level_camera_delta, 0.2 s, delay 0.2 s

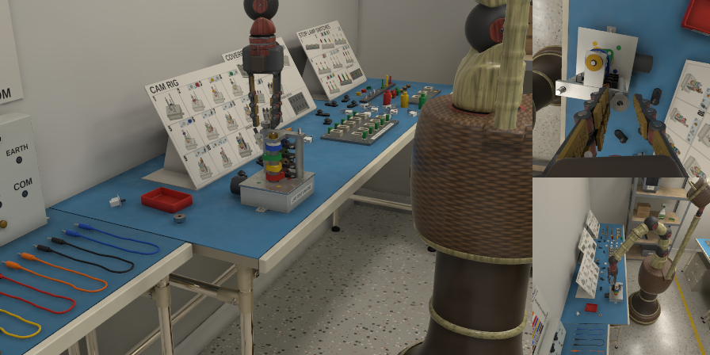R -12 418 1517, 1 100 0, -96 1 29, 36. Base. Camera 615, -1 35 93, 100 2 0

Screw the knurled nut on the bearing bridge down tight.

R500500500499388500500 B500500500
